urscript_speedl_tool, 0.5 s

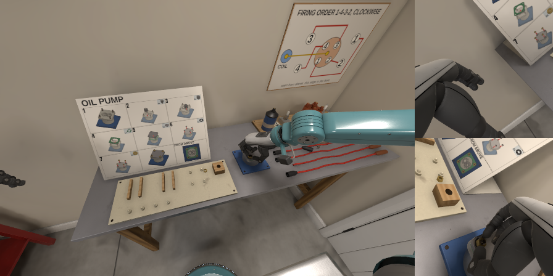R 163 420 325, 1 100 0, -72 1 70, 8, tips 18 30 106, 18 64 108, 6 43 74. L -473 330 116, 0 100 0, 25 0 -97, 96, tips 15 12 123, 21 -106 124, 4 -106 125. Base. Head -14 44. Camera 481, 0 70 71, 100 0 0

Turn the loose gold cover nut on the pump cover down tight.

speedl(in_tool([0.001, 0.004, -0.001, 0.00, -0.02, -1.33]), a=5) # right
rq_move(234) # right
set_thumb([0.000, 0.000, 0.000]) # right
set_index([0.000, 0.000, 0.000]) # right
set_middle([0.000, 0.000, 0.000]) # right
speedl(in_tool([0.000, 0.000, 0.000, 0.00, 0.00, 0.00]), a=5) # left
rq_move(0) # left
set_thumb([0.000, 0.000, 0.000]) # left
set_index([0.000, 0.000, 0.000]) # left
set_middle([0.000, 0.000, 0.000]) # left
set_base([0.000, 0.000, 0.000])
set_head([0.00, 0.00])
